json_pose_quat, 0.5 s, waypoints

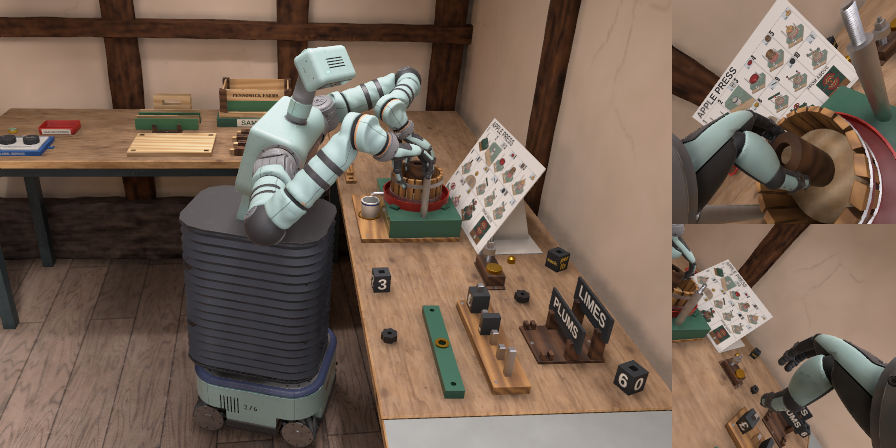R 480 -362 1110, 28 19 -94, 77 54 34, 44, tips 12 11 105, 18 67 105, 4 67 105. L 461 87 953, 0 1 -100, -96 -28 -1, 46, tips 12 -5 105, 17 -64 105, 3 -63 105. Base. Camera 561 -1702 1689, -17 87 -47, 98 21 3
{"right": {"position": [0.480, -0.362, 1.110], "rotation": [0.081, 0.454, 0.874, 0.153], "gripper": 0.044, "thumb": [0.012, 0.011, 0.105], "index": [0.018, 0.067, 0.105], "middle": [0.004, 0.067, 0.105]}, "left": {"position": [0.461, 0.087, 0.953], "rotation": [0.006, -0.799, 0.602, 0.002], "gripper": 0.046, "thumb": [0.012, -0.005, 0.105], "index": [0.017, -0.064, 0.105], "middle": [0.003, -0.063, 0.105]}, "base": [0.000, 0.000, 0.000]}

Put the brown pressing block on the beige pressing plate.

{"right": {"rotation": [0.082, 0.454, 0.874, 0.153]}, "left": {"position": [0.461, 0.087, 0.954], "rotation": [0.005, -0.799, 0.601, 0.003], "gripper": 0.060, "thumb": [0.012, 0.003, 0.104], "index": [0.018, -0.073, 0.105], "middle": [0.003, -0.072, 0.105]}}
